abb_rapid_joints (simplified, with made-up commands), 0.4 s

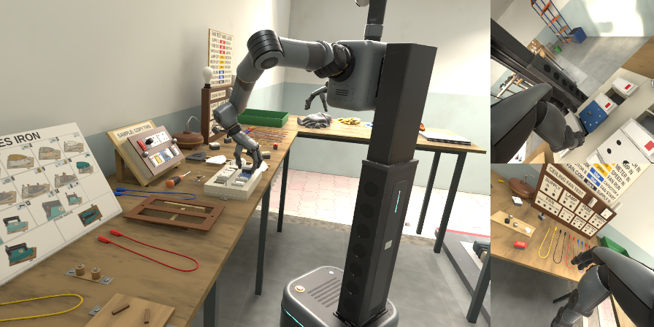R joints 9 40 0 121 45 -84 5, 540 -302 231, -2 0 -100, 94 34 -2, 96, tips 17 -13 122, 29 106 123, 6 107 125, -18 107 121. L joints -25 96 -13 118 112 -76 -138, 232 421 76, 3 -7 -100, 84 54 -2, 39, tips 17 -19 124, 26 -73 125, 6 -75 125, -14 -43 57. Torso joints 759. Base. Camera -713 1158 463, 76 -58 -30, -60 -80 6
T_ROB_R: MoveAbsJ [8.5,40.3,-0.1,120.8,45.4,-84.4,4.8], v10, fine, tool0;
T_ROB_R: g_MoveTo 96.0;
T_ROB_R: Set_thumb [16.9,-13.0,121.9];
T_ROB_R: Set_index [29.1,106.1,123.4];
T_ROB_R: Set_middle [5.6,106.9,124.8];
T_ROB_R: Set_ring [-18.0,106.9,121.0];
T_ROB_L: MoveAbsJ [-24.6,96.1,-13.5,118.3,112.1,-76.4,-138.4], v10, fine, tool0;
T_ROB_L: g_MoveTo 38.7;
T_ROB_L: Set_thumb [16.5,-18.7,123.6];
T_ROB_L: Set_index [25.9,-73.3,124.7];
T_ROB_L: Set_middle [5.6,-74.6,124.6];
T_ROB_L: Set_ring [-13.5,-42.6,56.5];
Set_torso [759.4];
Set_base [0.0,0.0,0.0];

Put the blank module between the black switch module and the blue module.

T_ROB_R: Set_thumb [16.8,-12.7,121.9];
T_ROB_R: Set_index [29.0,106.2,123.8];
T_ROB_R: Set_middle [5.6,106.4,124.7];
T_ROB_R: Set_ring [-18.0,106.8,121.1];
T_ROB_L: MoveAbsJ [-24.0,95.3,-14.1,118.2,111.2,-76.6,-138.2], v10, fine, tool0;
T_ROB_L: g_MoveTo 23.5;
T_ROB_L: Set_thumb [16.9,-31.2,121.6];
T_ROB_L: Set_index [25.9,-67.2,123.7];
T_ROB_L: Set_middle [5.6,-67.5,122.6];
T_ROB_L: Set_ring [-13.4,-42.7,56.5];
Set_base [0.0,0.1,0.0];
